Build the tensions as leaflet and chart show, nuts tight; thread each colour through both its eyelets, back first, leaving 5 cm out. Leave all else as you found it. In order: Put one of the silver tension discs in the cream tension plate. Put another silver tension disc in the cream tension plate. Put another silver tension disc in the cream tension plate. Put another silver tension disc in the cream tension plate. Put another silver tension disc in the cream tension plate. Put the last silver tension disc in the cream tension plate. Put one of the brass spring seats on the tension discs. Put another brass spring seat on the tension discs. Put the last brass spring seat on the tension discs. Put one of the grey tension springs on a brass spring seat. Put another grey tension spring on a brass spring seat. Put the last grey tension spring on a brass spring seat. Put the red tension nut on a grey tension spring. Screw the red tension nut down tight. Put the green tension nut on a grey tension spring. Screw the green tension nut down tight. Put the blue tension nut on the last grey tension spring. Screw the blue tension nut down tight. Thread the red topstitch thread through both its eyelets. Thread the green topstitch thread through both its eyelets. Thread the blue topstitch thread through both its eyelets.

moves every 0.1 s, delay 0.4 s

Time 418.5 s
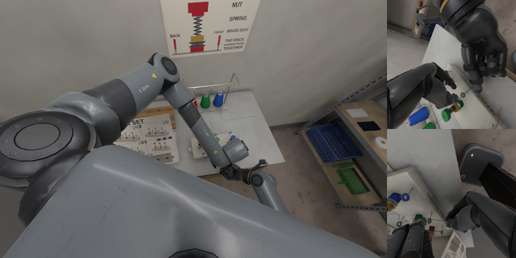C562 R539672292425508566487596474000t516542624i524551625m506544569r487541562e580609182 L542665306456582536410461479003t517468624i525439625m506456575r487460566e478567328 E522562

R512499490t501489500i501512500m500500506r500499505 L513471491509507488500t500503500i500498500e502487503
R514498487 L513469494510508486500t500507500i501493500
R515497487501500499500t500499500i500499499 L513468498510508486500
R518490497504498497500t500498500i500502500 L513469502509508486500
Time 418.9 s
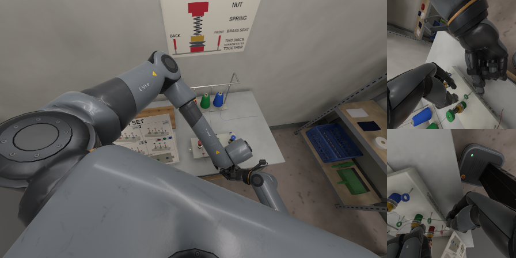C562 R540672291425508566487596474000t516540623i524552625m506544571r487541563e581608182 L545658303461583540408466481003t517468624i525439625m506456575r487460566e478564328 E522562

R520482509508496495500t500493500i501507500 L512469505510508486500
R524474518511495493500t500486500i501514500 L512470507510508485500e495486504
R527470521514494491500t500482500i502517500 L512471509510507485500
R525471523515495490500t500481500i502518500 L512472509511507486500
